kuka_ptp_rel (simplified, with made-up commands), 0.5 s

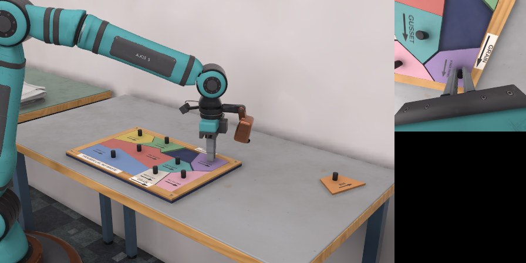R joints 60 9 103 0 68 13, 395 -579 30, 0 0 -100, 96 28 0, 13. Camera -720 -1169 586, 81 46 -36, 50 -87 0

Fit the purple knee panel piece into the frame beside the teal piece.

GRIP(37.6)
